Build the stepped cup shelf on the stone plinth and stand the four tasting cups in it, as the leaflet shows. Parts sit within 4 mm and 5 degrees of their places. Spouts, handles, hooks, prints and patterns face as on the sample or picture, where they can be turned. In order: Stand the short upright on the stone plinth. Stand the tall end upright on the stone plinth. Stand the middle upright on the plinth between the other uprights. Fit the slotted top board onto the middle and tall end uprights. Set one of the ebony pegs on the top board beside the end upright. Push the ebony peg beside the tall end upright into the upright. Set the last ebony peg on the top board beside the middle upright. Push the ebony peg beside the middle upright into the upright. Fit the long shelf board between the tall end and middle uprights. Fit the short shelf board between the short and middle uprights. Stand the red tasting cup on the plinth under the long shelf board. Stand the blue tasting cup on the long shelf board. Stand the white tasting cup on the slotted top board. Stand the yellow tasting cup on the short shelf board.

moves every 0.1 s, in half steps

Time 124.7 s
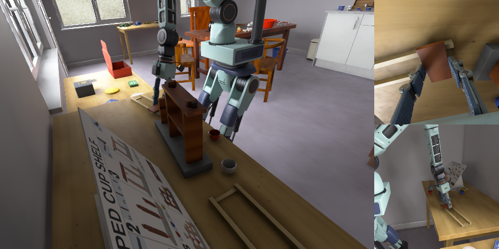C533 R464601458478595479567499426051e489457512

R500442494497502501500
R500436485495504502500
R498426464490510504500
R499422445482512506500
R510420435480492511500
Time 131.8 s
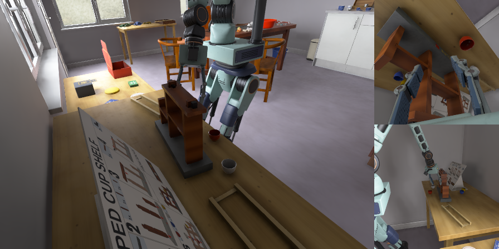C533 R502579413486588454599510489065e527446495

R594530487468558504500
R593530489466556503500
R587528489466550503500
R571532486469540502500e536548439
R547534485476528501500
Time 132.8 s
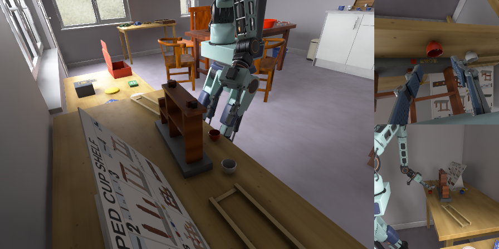C533 R526592408458569442581500441065e542461475

hold
R496516494500500500494
R492532488
R489544485
R487546484
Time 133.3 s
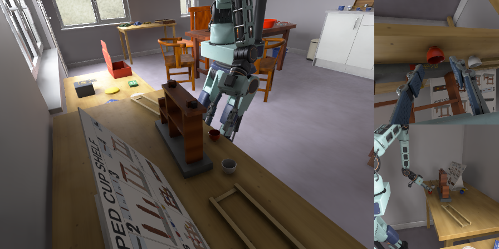C533 R524600405458569442581500441059e541466470

R489540485
R491532485
R492522488
R494516493
R497510497
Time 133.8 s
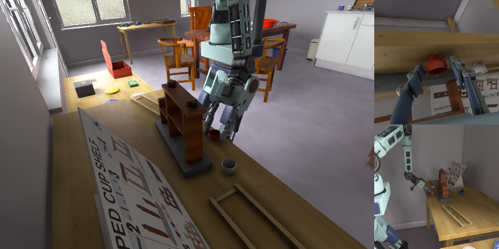C533 R522607402457569442581500441059e540474465

hold
hold
hold
R501500498501500498478
hold
hold
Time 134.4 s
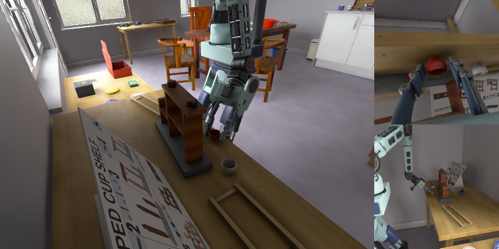C533 R522607402458570442581499441046e539474465

hold
hold
hold
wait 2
R499478502
R500456500
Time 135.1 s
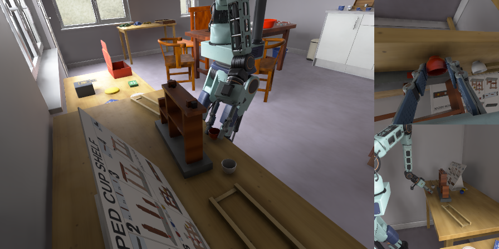C533 R522604402458570442581499441040e539472466

R499444497500506500500
R493448491502514501500
R478470474503536499500
R468494458501558498500
R465512455499564502500e517560459
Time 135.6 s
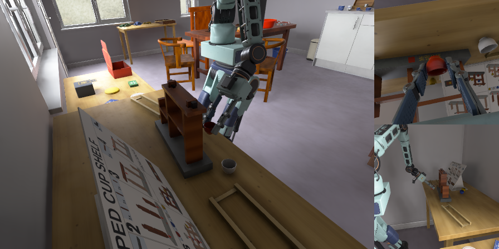C533 R516596395443571459558500419040e545468469

R462512460498556504500
R448508468497534501500
R439504470
R434502472
R439502475500500500500
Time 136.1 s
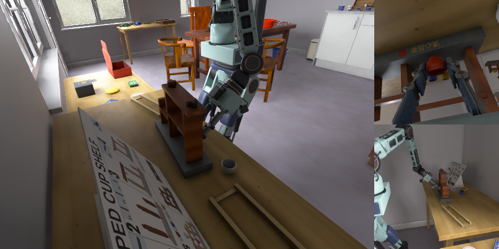C533 R501597387434570471540500408040e540480462

R453502478
R468500484
R483500493
R496500498
hold
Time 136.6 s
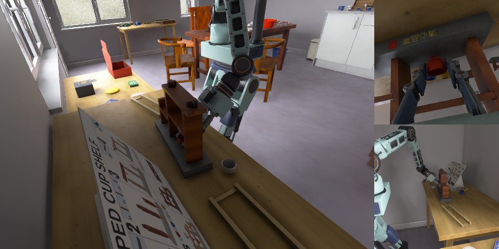C533 R495598384434570472539500408040e536482461

hold
R500504500
R500506500
R500508500
R501510498
